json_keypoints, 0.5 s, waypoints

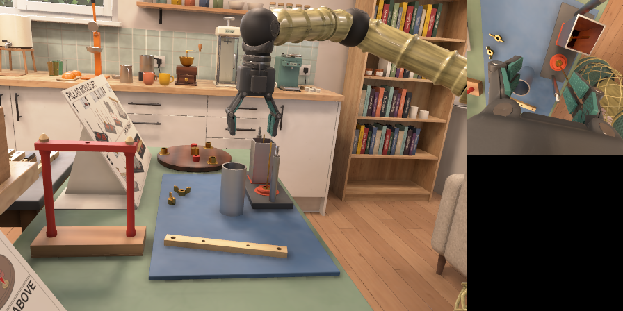R 768 -24 187, -1 0 -100, -96 -28 1, 85. Camera 692 850 378, 13 -95 -28, -99 -15 7
{"arm": {"points": [768.7, -24.3, 306.9, 818.3, -9.3, 186.5, 717.3, -39.3, 187.2]}}

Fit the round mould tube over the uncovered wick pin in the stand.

{"arm": {"points": [791.8, 64.1, 269.8, 842.0, 79.3, 149.7, 741.0, 49.3, 149.9]}}
